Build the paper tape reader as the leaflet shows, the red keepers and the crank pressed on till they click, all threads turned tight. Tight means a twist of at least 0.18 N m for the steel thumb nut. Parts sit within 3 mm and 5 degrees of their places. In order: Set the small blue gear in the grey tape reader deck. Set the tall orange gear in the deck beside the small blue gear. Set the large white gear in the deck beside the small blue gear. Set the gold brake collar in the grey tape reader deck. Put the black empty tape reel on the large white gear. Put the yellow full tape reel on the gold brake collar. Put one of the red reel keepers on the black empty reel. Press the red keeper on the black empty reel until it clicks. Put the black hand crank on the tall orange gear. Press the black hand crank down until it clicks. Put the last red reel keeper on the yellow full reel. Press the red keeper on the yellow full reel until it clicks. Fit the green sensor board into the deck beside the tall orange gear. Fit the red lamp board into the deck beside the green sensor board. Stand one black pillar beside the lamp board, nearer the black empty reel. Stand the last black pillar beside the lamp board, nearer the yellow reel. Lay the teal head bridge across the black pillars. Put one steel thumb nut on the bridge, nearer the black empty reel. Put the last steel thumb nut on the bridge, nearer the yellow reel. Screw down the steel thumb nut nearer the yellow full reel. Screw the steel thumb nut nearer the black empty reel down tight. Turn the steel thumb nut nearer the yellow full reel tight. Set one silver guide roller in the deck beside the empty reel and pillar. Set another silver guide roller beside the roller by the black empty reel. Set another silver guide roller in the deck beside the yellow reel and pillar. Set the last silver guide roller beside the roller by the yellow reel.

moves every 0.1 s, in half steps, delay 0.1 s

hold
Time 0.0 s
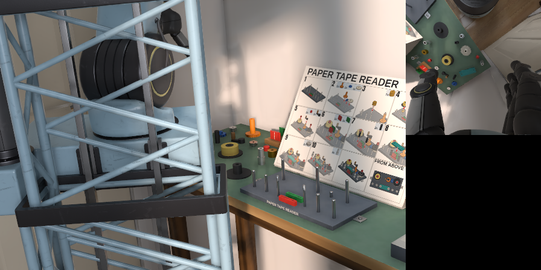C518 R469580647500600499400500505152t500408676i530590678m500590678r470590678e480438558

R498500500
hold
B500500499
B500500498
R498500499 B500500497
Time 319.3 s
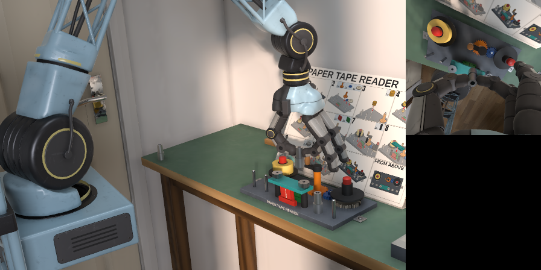C518 R549621561500600501585500447012t500480657i530596676m500515660r470594676e468472536

R543514423500462500500
R538518422498462500500
R533522426500464498500
R524526438500470498500e533510475
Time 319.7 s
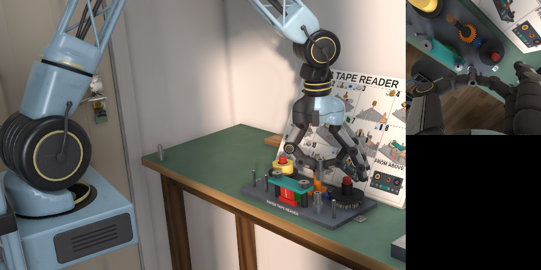C518 R558624545500600501596500473012t500480657i530596676m500515660r470594676e477473529

R514526451500480500500e527510485
R506518476
hold
hold
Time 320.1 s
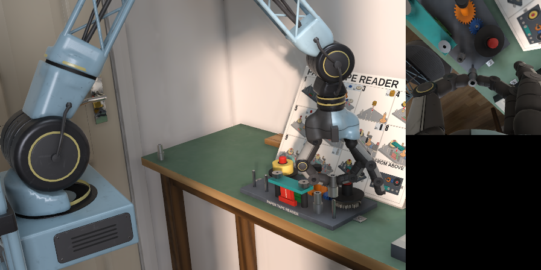C518 R561629535500600501599500488012t500480657i530596676m500515660r470594676e483475525

hold
R499504496
R499506494500498500500
R499510496
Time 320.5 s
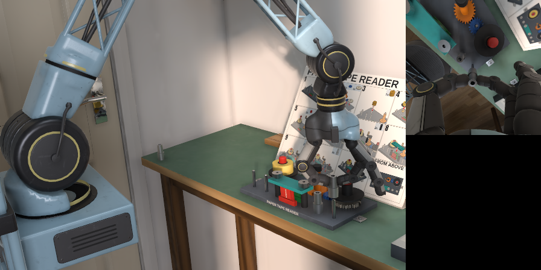C518 R561629535500600501599500488012t500480657i530596676m500515660r470594676e483475525

R500510498
R500510500
R500510500
R500518500
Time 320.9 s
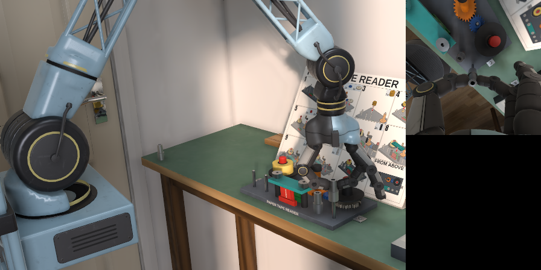C518 R561632535500600501599500489012t500480657i530596676m500515660r470594676e484476525

R500528498
R500540498
R500548498
R498540500
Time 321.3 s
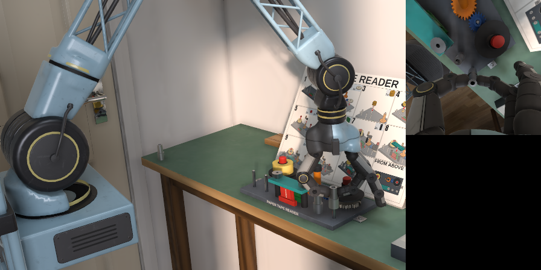C518 R561637534500600501599500489012t500480657i530596676m500515660r470594676e487478526

R498522500
R500506500
hold
R500500500
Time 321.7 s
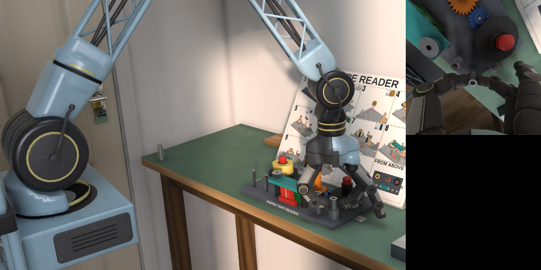C518 R561643534500600501599500489012t500480657i530596676m500515660r470594676e491481527

hold
Rt500503499i500499500m500494498
Rt500501499m500498499
Rt500499500i500501500m500501500
Ri500501500
Rt500499500m500501500
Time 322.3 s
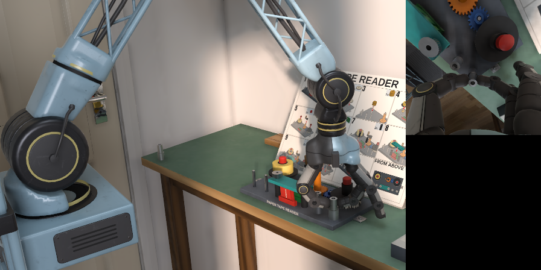C518 R561643534500600501599500489014t500479657i530596676m500516660r470594676e491481527

Rt500499500
Rt500496500i500503498m500504500r500504498
Rt500493501i500512493m500508500r500512494
Rt500494500i500517490r500516491
Rt500497500i500518489m500504500r500521488
Rt500500501i500516489r500514491
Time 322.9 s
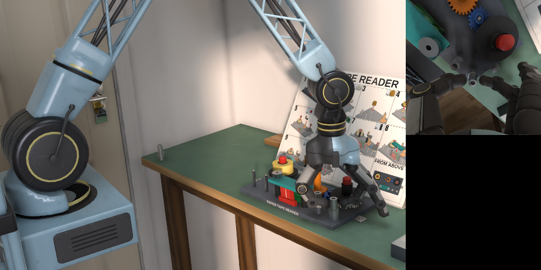C518 R561643534500600501599500489026t500474658i530606671m500523660r470604671e491481527

Rt500501500i500512491r500511492
Rr500508494
Ri500504496
Ri500503497
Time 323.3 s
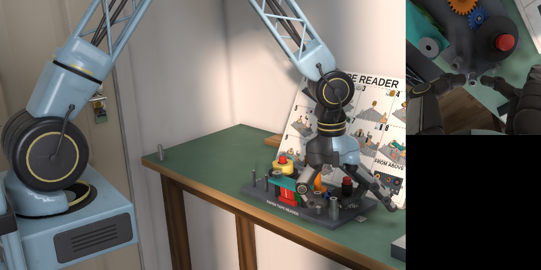C518 R561643534500600501599500489028t500473658i530622660m500524660r470620661e491481527

Ri500503497r500501499
Ri500505496r500501499
R500496502
R498472507i500503497
R492446518
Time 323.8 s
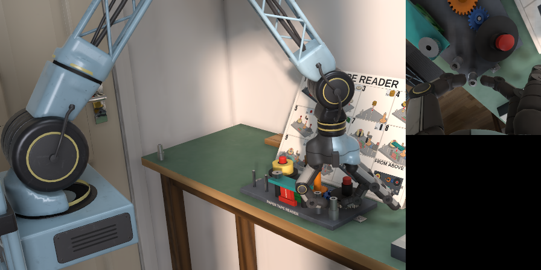C518 R561643535500600501599500489027t500474658i530624658m500524660r470624657e491481527

R476432543500496500500
R463436567500492500500
R451448583500482500500
R444458588500474500500
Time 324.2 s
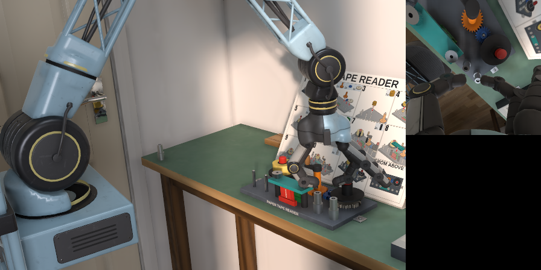C518 R557631542500600501600500491027t500474658i530625657m500524660r470625657e481475527

R438470590500470500500
R435476593499470502500
R432484591499470502500
R432488591500470500500
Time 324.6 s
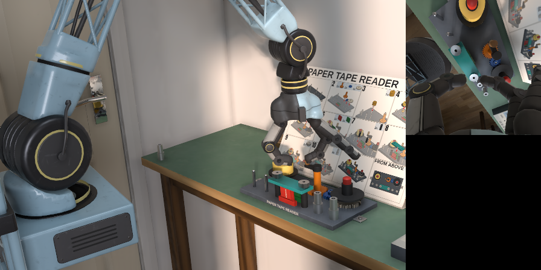C518 R545624561501600501599499511027t500474658i530625657m500524660r470625657e470470531

R429492588500470500500
R429494588500470502500
R430498590500470502500
R429500588500470502500
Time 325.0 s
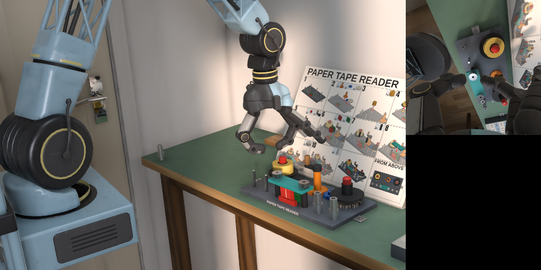C518 R530622579500600500595500532027t500474658i530625657m500524660r470625657e463469535

R427502588500470500500
R429504586500470500500
R427506587500470500500
R427508587500470502500
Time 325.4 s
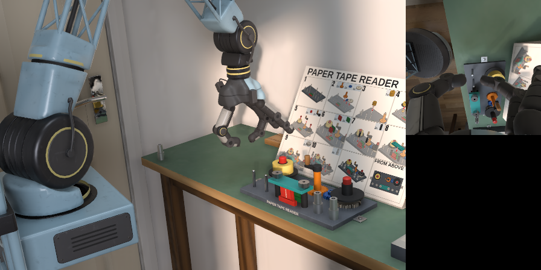C518 R516622597500600500586500551027t500474658i530625657m500524660r470625657e458469540

R427510587500470502500
R427510587502470500500
R426512585502470500500
R425514585500470500500
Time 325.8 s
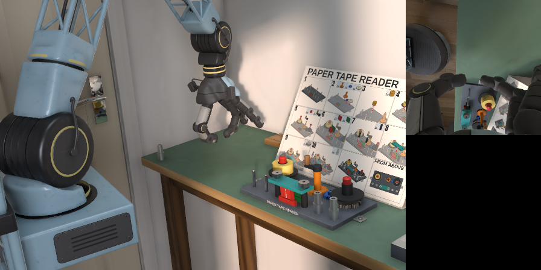C518 R501624615500600500573500569027t500474658i530625657m500524660r470625657e455472548

R426516585500470500500
R424516583500470500500
R425516581500470502500
R425520581500472502500e480528550
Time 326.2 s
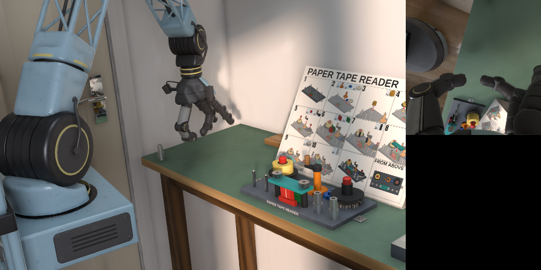C518 R485627632500600499556500583027t500474658i530625657m500524660r470625657e452476557

R424522581502480500500
R422522582502488500500
R423524577
R428528574
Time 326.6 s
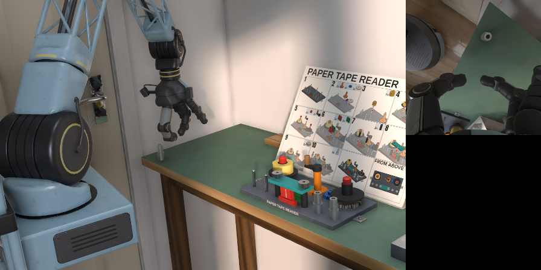C518 R469631649500600499543501590027t500474658i530625657m500524660r470625657e447482568

R437528559
R455526542
R478516520
hold
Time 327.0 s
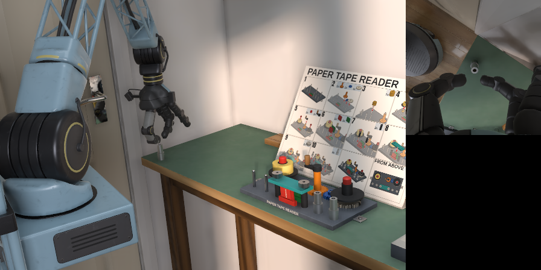C518 R457637661500600499543501590027t500474658i530625657m500524660r470625657e441489578

R500500500
hold
R502502500
R502516500
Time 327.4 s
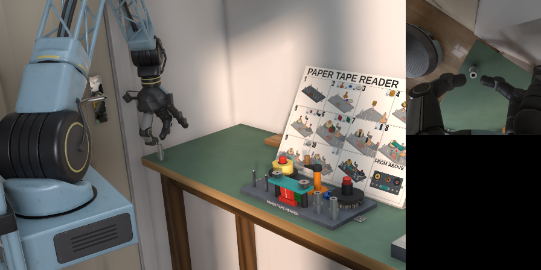C518 R456638662500600500543500590027t500474658i530625657m500524660r470625657e441490579

R504532499
R502540500
R502532500
R500516498502500501500
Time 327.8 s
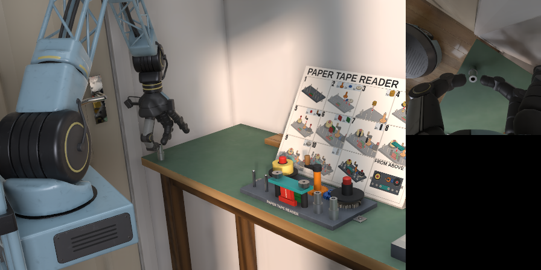C518 R456643662500600499543501590027t500474658i530625657m500524660r470625657e442493581

hold
hold
Rt500501500m500498500
Rt500505500m500495500
